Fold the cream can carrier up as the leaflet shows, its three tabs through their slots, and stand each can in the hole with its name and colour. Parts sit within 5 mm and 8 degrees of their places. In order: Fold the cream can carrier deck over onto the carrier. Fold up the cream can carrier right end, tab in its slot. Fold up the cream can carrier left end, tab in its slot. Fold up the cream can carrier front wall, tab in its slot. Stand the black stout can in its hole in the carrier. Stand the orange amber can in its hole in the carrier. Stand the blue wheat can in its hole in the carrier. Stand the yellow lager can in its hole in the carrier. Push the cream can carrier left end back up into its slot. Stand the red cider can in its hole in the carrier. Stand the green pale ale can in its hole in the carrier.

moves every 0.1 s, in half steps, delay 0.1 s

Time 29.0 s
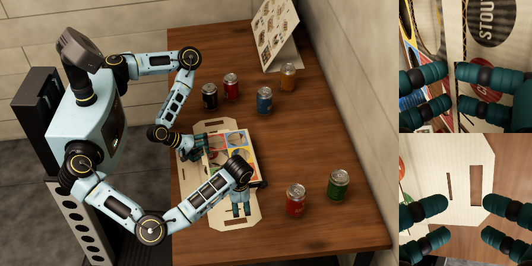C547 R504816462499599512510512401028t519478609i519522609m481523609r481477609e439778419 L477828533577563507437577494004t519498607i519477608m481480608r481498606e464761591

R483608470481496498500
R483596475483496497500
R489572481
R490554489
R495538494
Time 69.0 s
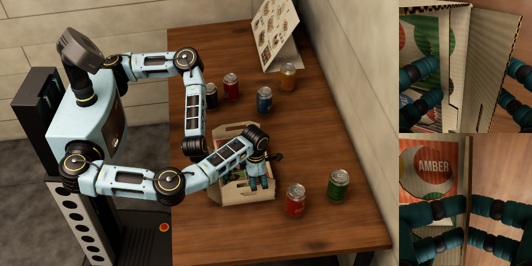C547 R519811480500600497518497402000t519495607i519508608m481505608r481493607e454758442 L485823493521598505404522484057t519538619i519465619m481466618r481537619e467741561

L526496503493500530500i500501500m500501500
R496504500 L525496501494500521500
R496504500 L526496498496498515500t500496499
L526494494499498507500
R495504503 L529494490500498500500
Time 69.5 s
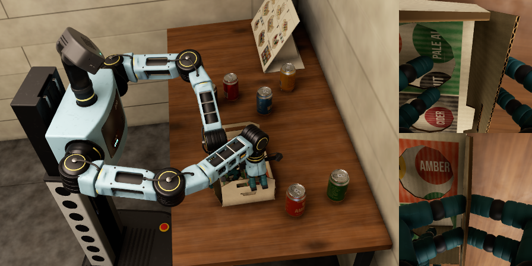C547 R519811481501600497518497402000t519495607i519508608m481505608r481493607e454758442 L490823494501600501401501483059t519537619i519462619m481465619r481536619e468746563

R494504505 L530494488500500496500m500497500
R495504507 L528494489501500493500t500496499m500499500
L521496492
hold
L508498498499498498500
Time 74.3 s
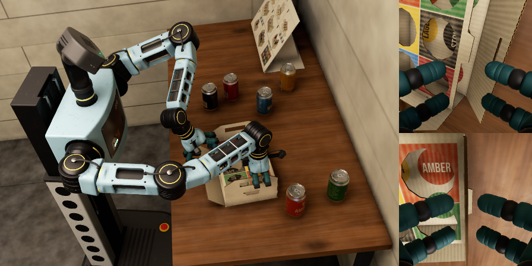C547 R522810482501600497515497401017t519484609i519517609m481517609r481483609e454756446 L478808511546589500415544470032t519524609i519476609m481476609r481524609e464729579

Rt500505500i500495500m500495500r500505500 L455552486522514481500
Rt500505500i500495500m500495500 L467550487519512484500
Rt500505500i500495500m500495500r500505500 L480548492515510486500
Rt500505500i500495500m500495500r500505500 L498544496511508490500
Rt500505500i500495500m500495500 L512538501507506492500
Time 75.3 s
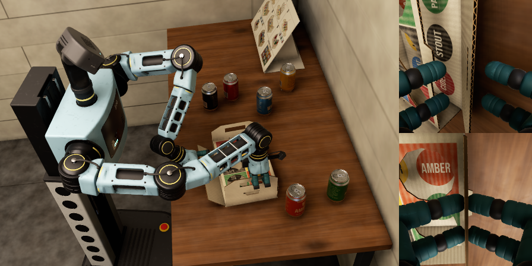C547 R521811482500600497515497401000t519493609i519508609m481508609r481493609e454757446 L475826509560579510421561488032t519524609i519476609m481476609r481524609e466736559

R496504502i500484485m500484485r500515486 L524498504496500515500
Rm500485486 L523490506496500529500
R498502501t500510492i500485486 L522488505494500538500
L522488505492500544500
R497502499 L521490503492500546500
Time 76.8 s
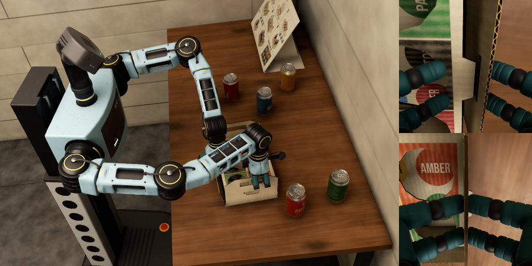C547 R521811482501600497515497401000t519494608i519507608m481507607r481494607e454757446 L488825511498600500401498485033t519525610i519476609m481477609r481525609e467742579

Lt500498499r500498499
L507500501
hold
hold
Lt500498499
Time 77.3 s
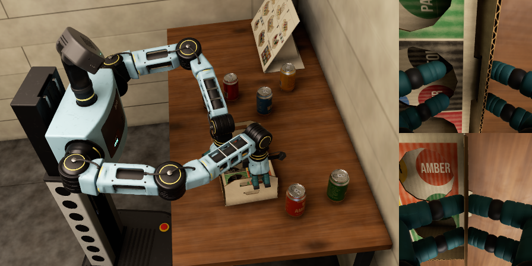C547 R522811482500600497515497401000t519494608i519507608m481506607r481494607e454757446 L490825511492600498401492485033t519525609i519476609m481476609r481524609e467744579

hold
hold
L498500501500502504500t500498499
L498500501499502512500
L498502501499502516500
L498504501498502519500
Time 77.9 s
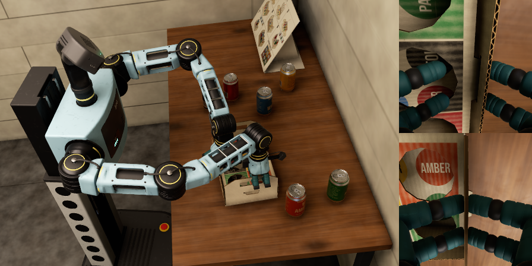C547 R522811482500600497515497401000t519494607i519507608m481506607r481494607e454757446 L490825511489599498402489486032t519524609i519476609m481476609r481524609e468744579

L498504501498502519500
L498504501498502519500i500505500m500505500
L499502503t500499500r500499500
L501502502t500500501i500505500m500505500r500500501
Lt500499500i500500499m500501500r500499500
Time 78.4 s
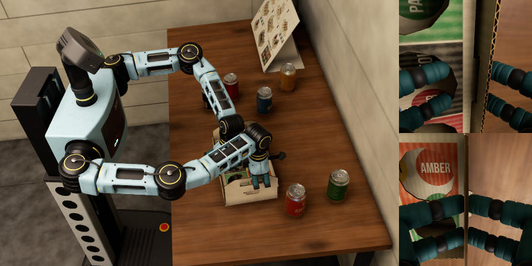C547 R522811482500600497514497401000t519494607i519507608m481506607r481494607e454757446 L490826511477597497403477487029t519524609i519479609m481480609r481524609e468748577

Lt500493496i500507495m500508495r500490494
Lt500487491i500515489m500515488r500481487
Lt500485489i500519485m500520483r500478483
Lt500488492i500516490m500516489r500481486
Lt500487491i500516491m500515491r500481486
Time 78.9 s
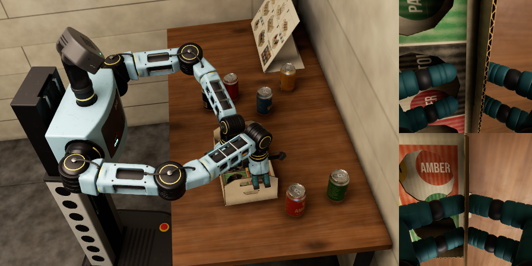C547 R522811482500600497514497401000t519495607i519507608m481506607r481494607e454757446 L490826512477597497403477487018t519519607i519485605m481486605r481519607e468748577

Li500515491
hold
Lr500481485
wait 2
Lt500493496i500508496m500508496r500489493
L497496499t500501500i500499500m500500499r500501500
Lt500502500i500498500m500498500r500502500
Lt500504500i500496500m500496500r500504500
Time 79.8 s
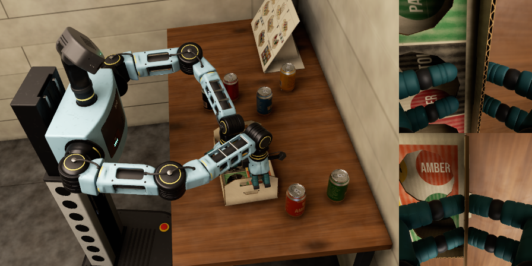C547 R522811482500600497514497401000t519495607i519507608m481506607r481494607e454757446 L490826512478598497403478487018t519519608i519485606m481486606r481519608e468748577

Rt500509493i500484485m500485487r500515486 L497496499t500507503i500490504m500489504r500507503
L497494499t500507505i500488506m500487506r500508504
Lt500504503m500488505r500505503
Li500495503m500495503
hold
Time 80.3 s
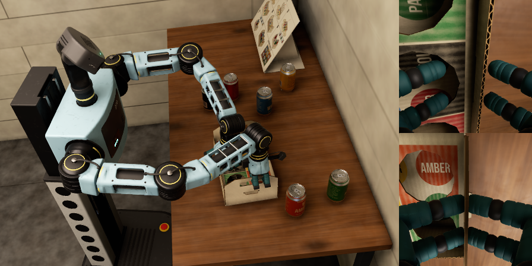C547 R522811482500600497514497401000t519494607i519507608m481506607r481494607e454757446 L490825511477597497404477487037t519527612i519474610m481474610r481527611e468748577

L498498501
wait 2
R496500500t500505497i500491493m500492494r500508493 L498480501
R496498500t500500499i500500499m500499500r500499500 L498460501
Rt500498500i500502500m500502500r500498500 L498440501499498498500
Rt500496500i500504500m500504500r500496500 L499430503498494496500e495460513
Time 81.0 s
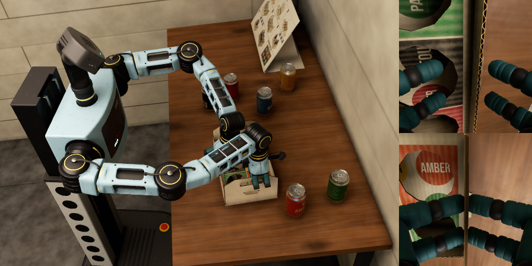C547 R521811482500600497515497401000t519493608i519508608m481507608r481492608e454757446 L490822512477597497404477487038t519527611i519473611m481473612r481527611e468747578

Rt500489500i500510500m500511500r500490500 L504422507494486492500
Rt500481501i500518501m500519501r500481501 L510418511490478489500
Rt500486501i500514501m500515501r500486501 L514418515488470484500
R498494501i500508501m500508501 L516418519484466481500
R497478499 L517420521483462479500
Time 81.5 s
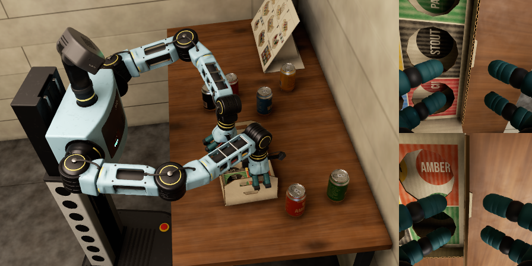C547 R521811482500600497515497401032t519476609i519524609m481524609r481476609e454757446 L492806513485598489404483476038t519527611i519473611m481473612r481527611e466738585

R497458499 L518420518483462479500
R497436495502498495500 L518420518483462479500
R498422487504494489500 L517422516485462478500
R501418475506490479500 L514432515486466480500
R502422463509486473500 L510444511489474486500
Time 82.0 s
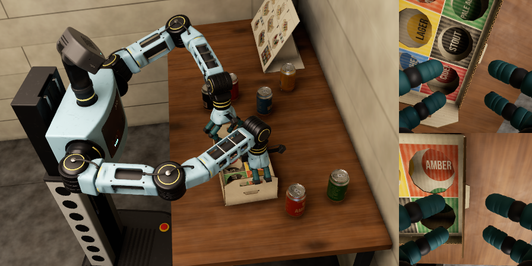C547 R522801481504600498517497401033t519475609i519525609m481525609r481475609e454754443 L496791517505597477412493453038t519527611i519473611m481473612r481527611e460731597

R504428458513484467500 L505464506493484490500
R506432457512484465500
R504444462512486470500e476504432 L500494500499496498500
R501456470508488476500
R499472480506492486500
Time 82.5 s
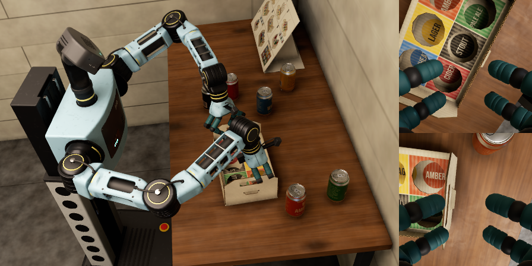C547 R524787473526596507527500404033t519475609i519525609m481525609r481475609e449752425 L498785518513596473417496445038t519527611i519473611m481473612r481527611e457728601

R499484489503496492500
hold
hold
L498498501
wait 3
Lt500502503i500498503m500498503r500502503
Lt500511511i500490511m500490511r500510511
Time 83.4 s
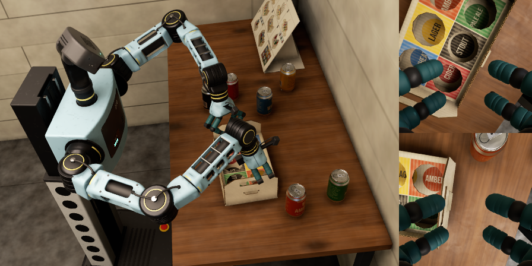C547 R524785472530595509529500404033t519475609i519525609m481525609r481475609e448752422 L498785518513596473417496445038t519527611i519473612m481473612r481527611e457728601

Lt500523518i500476518m500476518r500524518
Lt500531516i500467516m500468516r500533516
Lt500525509i500472510m500472510r500528510
Li500482503m500482503r500518503
Lt500507500
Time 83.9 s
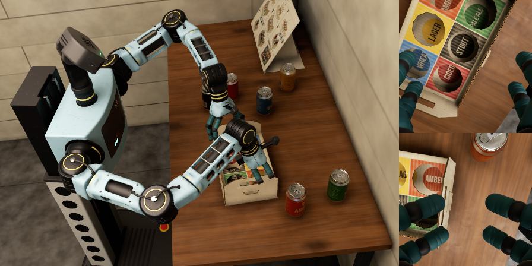C547 R524785472530595509529500404033t519475609i519525609m481525609r481475609e448752422 L498785518513596473417496445109t519562632i519437631m481437631r481563631e457728601

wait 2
Rt500498503i500502503m500502503r500498503
Rt500490513i500510512m500510512r500489513
Rt500476520i500525520m500525520r500475521
Rt500468518i500535518m500535518r500465519
Rt500470509i500530511m500530511r500470511
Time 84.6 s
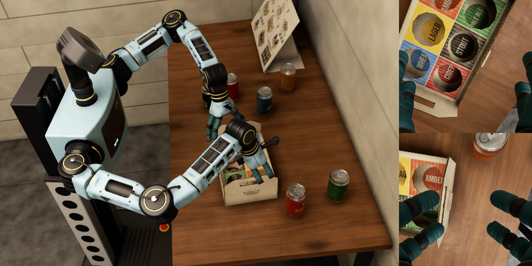C547 R524785472530595509529500404054t519464622i519534620m481534620r481465621e448752422 L498785518513596473417496445112t519566631i519434631m481434631r481566631e457728601

Rr500481503
Rt500492500i500509500m500509500r500491500
hold
Ri500502500
R509500496502500495500t500512500i500488500m500488500r500512500 L495500513499498498500t500488500i500512500m500512500r500488500
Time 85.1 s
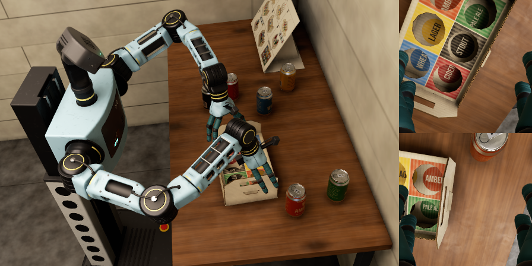C547 R524785472530595509529500404112t519434631i519565631m481565631r481434631e448752422 L498785518513596473417496445112t519566631i519434631m481434631r481566631e457728601

R529502490505498487500r500512500 L490500538499494498500
R558504483507498474500t500511500i500489500m500488500r500511500 L481500576497488495500t500489500i500511500m500511500r500489500e457506568
R588506475511496463500t500503500i500494500m500498500r500506500 L471500614496482493500t500496500i500503500m500503500r500497500e430516599
R600508471513496458500t500509501i500487502m500487502r500512502 L464502645494478492500t500492501i500513502m500513502r500487502e401532622
R591506473511496459500t500504500i500496500m500496500r500503500 L459502662493474490500t500497500i500504500m500504500r500496500e376552629
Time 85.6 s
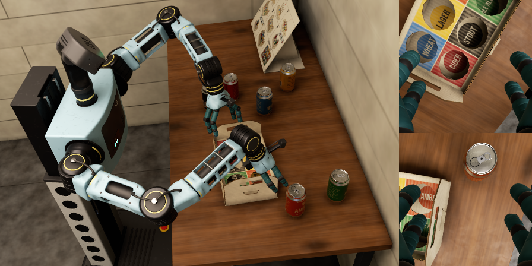C547 R536786469544589515531501405087t519448632i519551632m481552632r481449632e448754422 L494785533519594473421498438088t519552632i519447632m481448632r481552632e447730616

R567504478508498467500r500502499 L459502671493472490500t500497499e358566620
Rt500502500i500496500m500497500r500503500 L456504675495472489500t500499499i500501499m500501499r500499499
Rt500516500i500476499m500477499r500523499 L456504675496472491500t500485500i500522499m500522499r500477499
Rt500504500i500495500m500494500r500505500 L455504673496472491500t500499500i500499500m500499500r500500499
R501500497t500496499i500507499m500506499r500495499 L455504673496472491500t500504500i500496499m500496499
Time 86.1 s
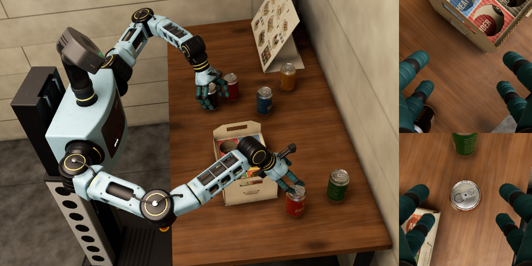C547 R545787467555581518532500405062t519459632i519537632m481538632r481461632e448756422 L488786564530591472433499426066t519542632i519460632m481460632r481539632e422743634

Rt500490499 L456504675496472491500
L458504674496472491500e353592491
L459504671496472491500e373582477
L461504653496474491500m500499500
L467504625496478493500
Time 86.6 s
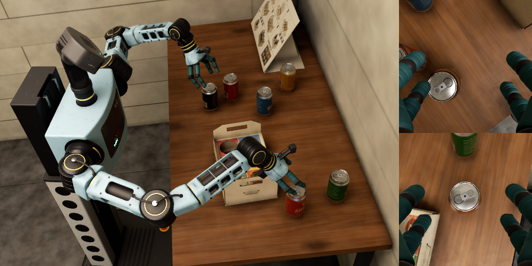C547 R546787467556581518531500405081t519451631i519549631m481548631r481452631e448756422 L480786598542587474448500415082t519549631i519451631m481452631r481548631e391762636

L476504587
L484502550
L492500524502496499500
hold
hold
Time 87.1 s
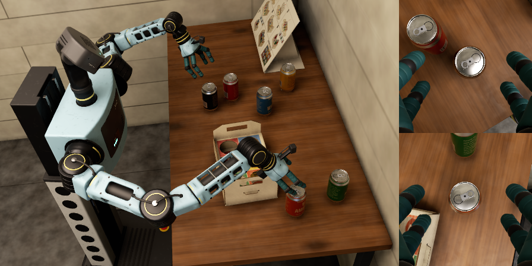C547 R546787467556581518531500405082t519451631i519549631m481549631r481452631e448756422 L476787613546586476455500411082t519549631i519451631m481451631r481548631e380768633

hold
hold
hold
L498498496
R496498497
hold
L498498496
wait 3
R504524500 L501522493
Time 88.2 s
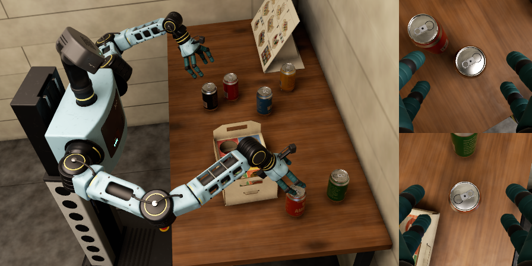C547 R545787466556581518531500405082t519451631i519549631m481549631r481452631e448756422 L477787613546586477455500411082t519549631i519451631m481451631r481548631e380768633

R510550502 L505548487e498506496
R516580506 L508578480e491506495
R520594508 L511594477e491508495
R519596506 L510596480e494504496
R514588506t500505500i500496500m500496500r500504500 L506588484t500496500i500505500m500505500r500494500e496502497
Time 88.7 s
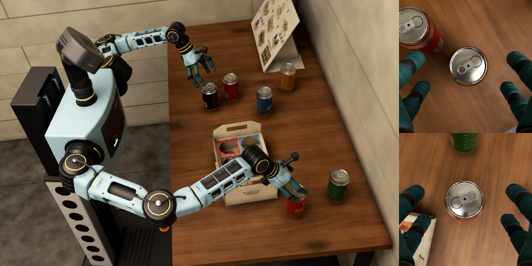C547 R549801468555581518532500405082t519451631i519549631m481549631r481452631e449762426 L479801609546586477455500411082t519549631i519451631m481451631r481549631e379769632

R511578504 L504576489
R508566503t500505500i500496500m500496500 L503566492t500496500i500505500m500505500r500494500
R504546500t500505500i500496500m500496500r500504500 L502546495t500496500i500505500m500505500r500494500
R502526499t500505500i500496500m500496500r500504500 Lt500496500i500505500m500505500r500494500
Rt500505500i500496500m500496500r500504500 Lt500496500i500505500m500505500r500494500
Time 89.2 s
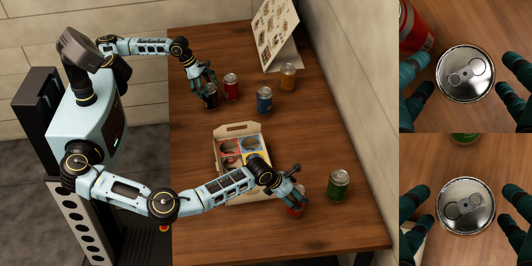C547 R551813469556581518532500405070t519458631i519544631m481544631r481456631e449766430 L480813608546586477455500411071t519544631i519457631m481457631r481541631e379768632

R497502499t500505500i500496500m500496500r500504500 Lt500496500i500505500m500505500r500495500
R497500499t500505500i500496500m500495500r500504500 Lt500496500i500505500m500505500r500495500
Rt500505500i500496500m500495500r500504500 Lt500495500i500505500m500505500r500495500
Rt500501500i500495500m500495500r500504500 Lt500495500i500505500m500505500r500495500
Rt500499500i500495500m500495500r500505500 Lt500495500i500499500m500505500r500500501
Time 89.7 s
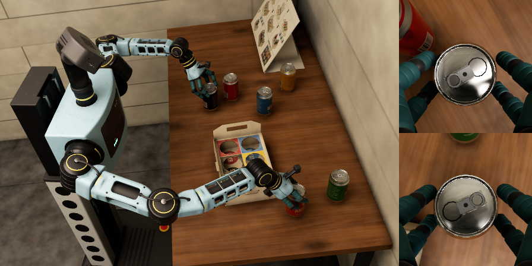C547 R551814469556581518532500405059t519464631i519539631m481538631r481461631e449766430 L480813608546586477455500411059t519538631i519463631m481463631r481536631e379768632

Ri500495500m500495500r500505500 Lt500495500i500499500m500499500
Rt500501500i500499500m500499500r500500499 Lt500494499i500510499m500510499r500490499
Rt500514498i500482497m500482497r500519497 Lt500482496i500531493m500529493r500470492
Rt500526494i500464489m500464489r500537489 Lt500471491i500547482m500546482r500455481
Rt500534489i500452479m500452479r500549479 Lt500469489i500549478m500549478r500452477
Rr500547479
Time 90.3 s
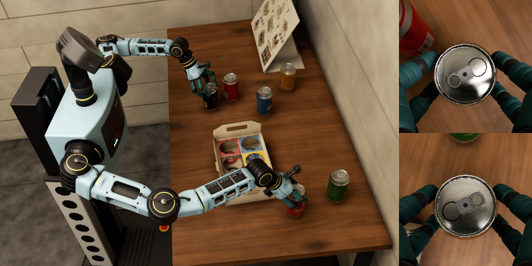C547 R551814469556581518531500405053t519466631i519535631m481534631r481466631e449766430 L480813608546586477455500411051t519533631i519465631m481466631r481533631e379768632

R499496498m500453478 L498496496
R499482498i500452478 L498476496
R497464499 L499452494e505502502
R497450499 L503422474e519498506
R495446498 L505402451e533492513
R494458496 L510394429e554480520
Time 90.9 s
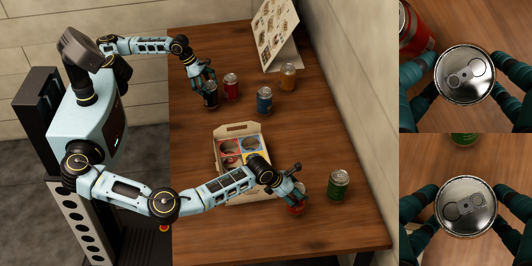C547 R551810469556581518531500405052t519467630i519535631m481534631r481466631e449765429 L480808607546586477455500411051t520532630i519465631m481466631r481533631e379768632

R496474497 L513394413e571470523
L516396405
L517396403
L516396401
L515394399
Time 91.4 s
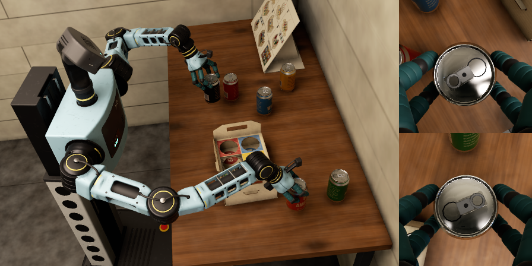C547 R551805469556581518531500405052t519467630i519535631m481534631r481466631e449763429 L484788591546586477455500411051t520532630i519465631m481466631r481533631e392762636

L515396399
L514398397499502498500
L516406392
L517416385
L520438377e601400455
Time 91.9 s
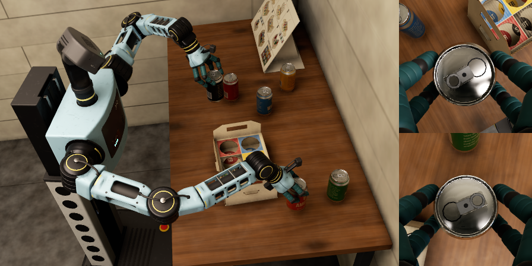C547 R551805469556581518531500405052t519467630i519535631m481534631r481466631e449763429 L488768572546586477455500411051t520532630i519465631m481466631r481533631e413746637

L521460370
L523488364499502498500
L523510364
L522526362e591438413
L523532364e588448406
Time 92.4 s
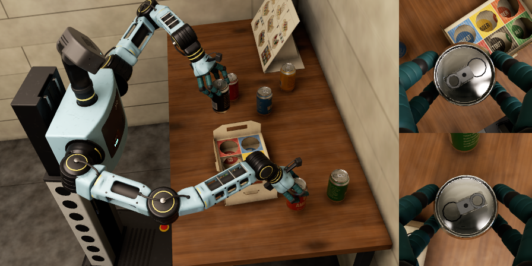C547 R551805469556581518531500405052t519467630i519535631m481534631r481466631e449763429 L493761546545586477454501411051t520532630i519465631m481466631r481533631e433728626

L521536365e583456397
L521536370e578468395
L516532387497502499500e563480405
L512526412e548490421
L507514446
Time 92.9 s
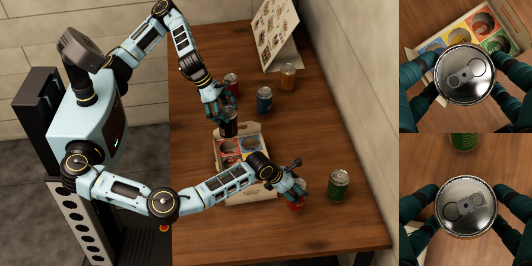C547 R551805468556581518531500405052t519467630i519535631m481534631r481466631e449763429 L498768520545586477454500411051t520532630i519465631m481466631r481533631e450719606

L502506472
hold
hold
hold
hold
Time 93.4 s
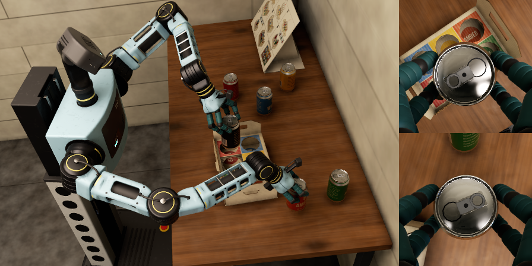C547 R551805468556581518531500405052t519467630i519535631m481534631r481466631e449763428 L499771513545586476454500411051t520532630i519465631m481466631r481533631e453719600

Li501548478m501548478r501454478
Lt499471490i501548477m501548477r501454477
R494494501 L497498504i501548477m501548477r501453477
Li501548478m501548478r501453478
Li501548478m501548478r501454478
L496496502i501548478m501548478r501454478
Li501548478m501548478r501453478
Li501548478m501548478r501453478
Li501548478m501548478r501453478
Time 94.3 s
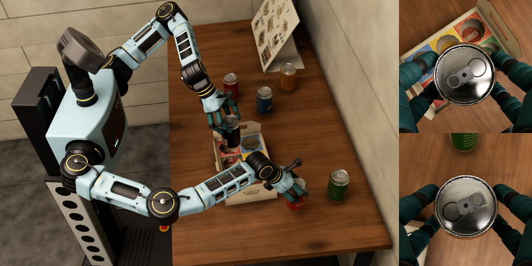C547 R551805468556581518531500405052t519467630i519535631m481534631r481466631e449763428 L500771513545586476454500411051t519532630i519465631m481466631r481533631e453719600

Rt499531490i501453478m501453478r501546479 L496500500i501548478m501548478r501453478
Ri501453478m501453478r501546479 L496518500501500502500t499471491i501548478m501548478r501453478
Ri501453478m501453478r501546479 L496542500i502548478m502548478r502453478
Ri501453478m501453478r501546479 L496570500504500503500i502548477m502548477r502453477
Ri501453478m501453478r501546479 L494592501i502548477m502548477r502453477
Ri501453478m501453478r501546479 L494602501i502548478m502548478r502453478
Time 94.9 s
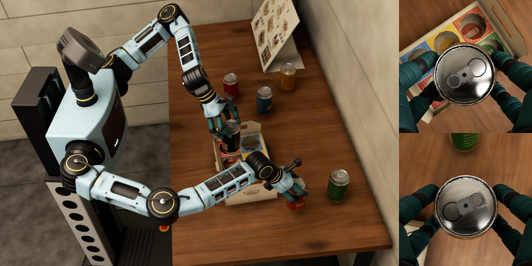C547 R551805468556581518531500405052t519467630i519535631m481534631r481466631e449763428 L500778513544587477454500411051t519532630i519465631m481466631r481533631e454721600

Ri501453478m501453478r501546479 L494602501501500502500i502548478m502548478r502453478e521534488
Ri501453478m501453478r501546479 L494592501i502548477m502548477r502453477e519532489
Ri501453478m501453478r501546479 L494584501i502548477m502548477r502453477e518530487
Ri501453478m501453478r501546479 L496578500i502548477m502548477r502453477e517532489
Ri501453478m501453478r501546479 L496572502i502548478m502547478r502453478e516534488
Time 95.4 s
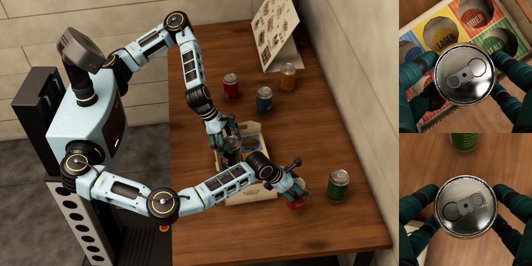C547 R551805468556581518531500405052t519467630i519535631m481534631r481466631e449763428 L499798513543587478454500411051t519532630i519465631m481466631r481533631e458727597

Ri501453478m501453478r502546479 L496566502i502548478m502548478r502453478e514532489
Ri502453478m502453478r502546479 L496558502i502548477m502548477r502453477e513530489
Ri502453478m502453478r502546479 L496546500i502548477m502548477r502453477e510524493
Ri502453478m502453478r502546479 L496536500t499478494i502538486m502538486r502463486e508518489
Ri502453478m502453478r502546479 L496522500t500492499i501514498m501514498r501486498
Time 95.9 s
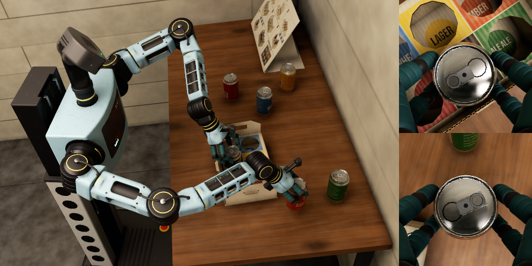C547 R551805468556581518531500405052t519467630i519535631m481534631r481466631e449763428 L499811513543587478454500411051t519532630i519465631m481466631r481533631e461733595

Ri502453478m502453478r502546479 Lt500501500i500499500m500499500r500501500
Ri502453478m502453478r502546479 L496502502t500503500i500497500m500497500r500503500
Ri502453478m502453478r502546479 L498502501t500504500i500495500m500495500r500504500
Ri502453478m502453478r502546479 Lt499506500i500495500m500495500r500506500
Ri502453478m502453478r502546479 Lt499506500
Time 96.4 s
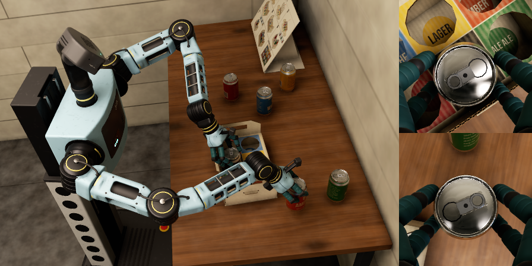C547 R551805468556581518531500405052t519467630i519535631m481534631r481466631e449763428 L499813513543587477454500411061t519538631i519460631m481461631r481538631e462734595

Ri502453478m502453478r502546479 Lt499503500i500499500m500499500
Ri502453478m502453478r502546479 Lr500501500
R495494498i502453478m502453478r502546479 L496494502i500501500
R484482490500508500500i502453478m502453478r502546479 L496476502
R472468478500518500500i502453478m502453478r502546479 L499452503t500506501i500495500m500494500r500506500
R455448462500528500500i502453478m502453477r502546479 L509428518499500498500t500508501i500492500m500491500r500508500
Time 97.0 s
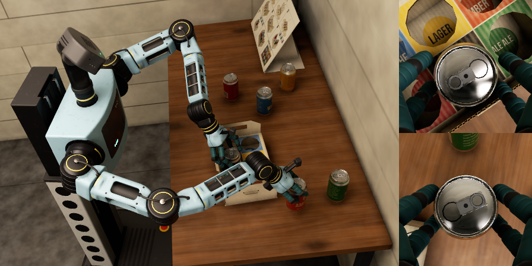C547 R551805468556581518531500405052t519467630i519535631m481534631r481466631e449763428 L499812513543587477454500411065t518541631i519459631m481460631r481541631e462734595

R443434448500538500500i502453478m502453477r502546479 L520416537499498498500t500507500i500492500r500508500
R434424439500544500500i502453478m502453478r502546479 L538418564498496496500
R430418434500546500500i502453478m502453478r502546479 L553426585497494495500
R430418434500548500500i502453478m502453478r502546479 L563436601497494495500e451494573
R430416434500548500500i502453478m502453478r502546479 L566442608496494493500e449500569
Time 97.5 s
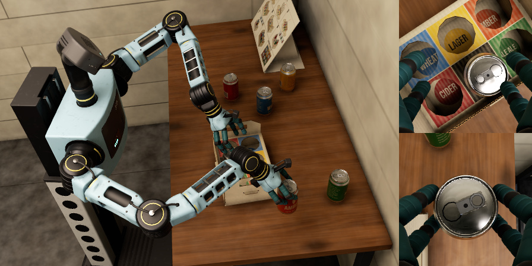C547 R539791457559581502504500400052t519467630i519535631m481534631r481466631e442758413 L506796524546586477455500411081t518549631i519451631m481451631r481549631e453730607

R429416432500550500500i502453478m502453478r502546479 L568450612496494493500
R429416432498550501500i502453478m502453478r502546479 L570458615498492492500
R429416432499550503500i502453478m502453478r502546479 L570468617499492494500
R429416432499548503500i502453478m502453478r502546479 L573478618499492494500
R429418432501548502500i502453478m502453478r502546479 L574486620498492492500
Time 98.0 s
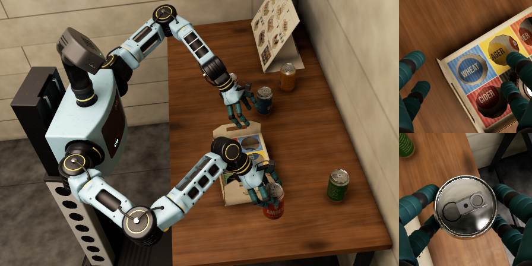C547 R527777444557581485474500403052t519467630i519535631m481534631r481466631e438753407 L518788544550584477459500409082t518549631i519451631m481451631r481549631e446731617

R429416432500548500500i502453478m502453478r502546479 L570494617498492492500e478516524
R430418434498550501500i502453479m502453478r502546480 L561498602
R433418435498548501500i502453479m502453478r502546480 L548498581499494494500
R441430442498542501500i502453479m502453478r502546480e486464489 L530498552
R450442453500534500500i502453478m502453478r502546479e487464491
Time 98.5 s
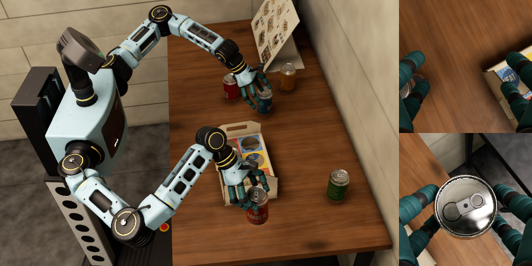C547 R514762431549581468445500417052t519467630i519535631m481534631r481466631e433747402 L532787565554582478462500407082t518549631i519451631m481451631r481549631e441735623

R467462469500522500500i502453478m502453477r502546479e491468495
Ri502453479m502453478r502546480 L499498503500500500500
Ri502453479m502453478r502546480
Ri502453479m502453478r502546480
Ri502453478m502453477r502546479
